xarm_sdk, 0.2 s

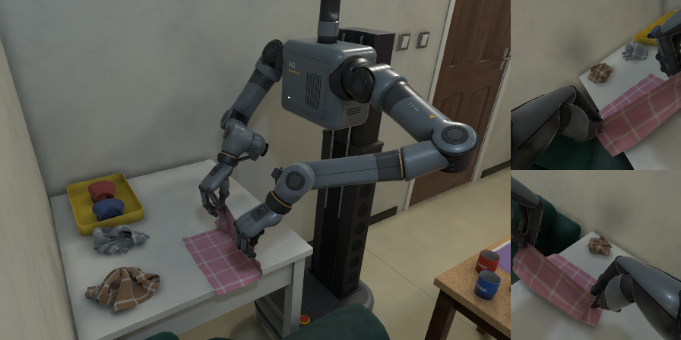R 486 98 882, -5 20 -98, 99 10 -3, 0, tips 7 49 120, 23 39 120, 6 57 129, -13 48 121. L 496 283 885, -3 -15 -99, -99 10 1, 0, tips 16 -42 123, 24 -51 125, 6 -48 125, -13 -47 121. Base. Camera 861 925 1477, -46 -76 -46, -86 51 0
right.set_servo_cartesian([486.1, 98.4, 882.0, -178.4, -11.7, 95.2])
right.set_gripper_position(0)
right.move_thumb(7.5, 48.6, 119.9)
right.move_index(22.8, 38.9, 120.2)
right.move_middle(5.6, 57.3, 129.1)
right.move_ring(-12.6, 47.7, 121.4)
left.set_servo_cartesian([495.7, 282.8, 885.1, 179.4, -8.5, -95.9])
left.set_gripper_position(0)
left.move_thumb(16.1, -41.7, 123.3)
left.move_index(23.8, -51.0, 125.1)
left.move_middle(5.6, -47.5, 125.0)
left.move_ring(-12.6, -47.5, 121.2)
base.move(0.0, 0.0, 0.0)

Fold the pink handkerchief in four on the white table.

right.set_servo_cartesian([508.2, 97.5, 878.1, -170.8, -11.8, 93.7])
right.move_thumb(21.2, 77.4, 103.8)
right.move_index(22.2, 26.4, 113.2)
right.move_middle(5.6, 36.0, 117.2)
right.move_ring(-12.2, 48.5, 121.4)
left.set_servo_cartesian([518.0, 282.0, 880.7, 171.2, -8.4, -94.8])
left.set_gripper_position(5)
left.move_thumb(23.0, -78.9, 102.0)
left.move_index(21.8, -26.1, 112.1)
left.move_middle(5.6, -35.6, 117.9)
left.move_ring(-12.7, -48.1, 121.2)
